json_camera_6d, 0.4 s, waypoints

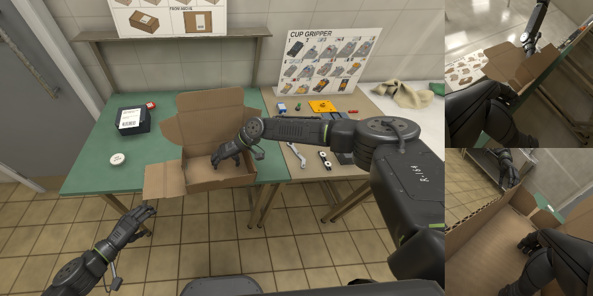R 16 66 689, -1 63 78, -99 7 -7, 68, tips 12 -1 105, 18 80 105, 3 79 105, -11 80 102, -24 81 90. L -235 236 590, 34 5 94, -40 91 9, 62, tips 13 -2 104, 18 -76 105, 3 -76 105, -10 -77 102, -23 -78 91. Base. Camera 1437, 0 -64 -77
{"right": {"position": [0.016, 0.066, 0.689], "rotation": [0.104, 0.772, -0.628, -0.994, 0.074, -0.074], "gripper": 0.068, "thumb": [0.012, -0.001, 0.105], "index": [0.018, 0.080, 0.105], "middle": [0.003, 0.079, 0.105], "ring": [-0.011, 0.080, 0.102], "little": [-0.024, 0.081, 0.090]}, "left": {"position": [-0.235, 0.236, 0.590], "rotation": [0.851, 0.407, -0.331, -0.400, 0.912, 0.094], "gripper": 0.062, "thumb": [0.013, -0.002, 0.104], "index": [0.018, -0.076, 0.105], "middle": [0.003, -0.076, 0.105], "ring": [-0.010, -0.077, 0.102], "little": [-0.023, -0.078, 0.091]}, "base": [0.000, 0.000, 0.000]}

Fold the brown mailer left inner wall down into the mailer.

{"right": {"position": [0.017, 0.071, 0.695], "rotation": [0.103, 0.766, -0.634, -0.995, 0.079, -0.066], "gripper": 0.073, "thumb": [0.015, -0.001, 0.105], "index": [0.018, 0.079, 0.105], "middle": [0.002, 0.088, 0.105], "ring": [-0.011, 0.080, 0.102], "little": [-0.024, 0.080, 0.090]}, "left": {"position": [-0.235, 0.232, 0.652], "rotation": [0.923, 0.299, -0.241, -0.289, 0.954, 0.080], "gripper": 0.062, "thumb": [0.013, -0.002, 0.104], "index": [0.018, -0.077, 0.105], "middle": [0.003, -0.077, 0.105], "ring": [-0.010, -0.077, 0.102], "little": [-0.023, -0.078, 0.091]}, "base": [0.000, 0.000, 0.000]}
